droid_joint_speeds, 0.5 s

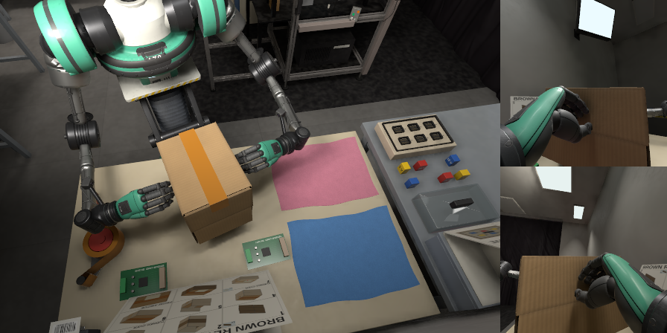R joints 21 17 0 80 117 -84 -53, 466 -113 995, -19 92 -35, 46 40 79, 18, tips 15 31 125, 21 63 125, 4 64 125, -12 64 122, -28 66 109. L joints 24 33 -19 79 137 -74 -62, 466 113 989, -20 -91 -36, -46 41 -79, 18, tips 15 -31 124, 21 -63 125, 4 -64 126, -12 -64 122, -27 -66 109. Torso joints 298. Base. Camera 892 -53 1711, -46 22 -86, 43 90 0

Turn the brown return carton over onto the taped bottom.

[0.00, 0.00, 0.00, 0.00, 0.00, 0.00, 0.00, 0.74, 0.000, 0.000, 0.000, 0.000, 0.000, 0.000, 0.002, -0.002, 0.000, 0.000, 0.000, 0.000, 0.000, 0.000, 0.000, 0.00, 0.00, 0.00, 0.00, 0.00, 0.00, 0.00, 0.73, 0.000, 0.000, 0.000, 0.000, 0.000, 0.000, 0.001, 0.002, -0.002, 0.000, 0.000, 0.000, 0.000, 0.000, 0.000, 0.000, -0.001, 0.041, -0.085]
